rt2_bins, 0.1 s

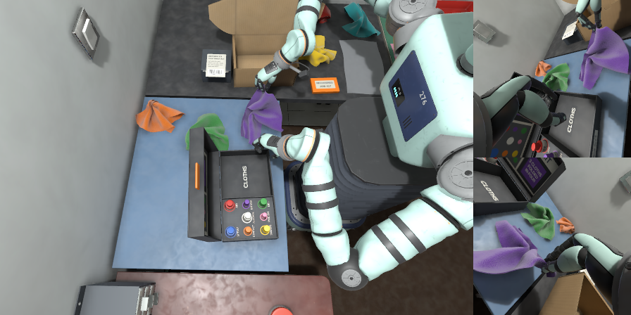R 423 -198 123, 0 0 -100, 97 24 0, 0, tips 11 30 107, 18 41 105, 3 41 106. L 430 69 173, 0 0 -100, -82 58 0, 30, tips 13 -18 104, 17 -60 105, 4 -60 106. Base. Camera 539 379 870, -2 -39 -92, -100 1 2

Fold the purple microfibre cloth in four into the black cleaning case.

0 130 133 137 128 128 128 255 128 128 128 128 128 128 128 128 128 128 128 128 128 128 128 162 128 128 128 128 128 128 128 128 128 128 128 128
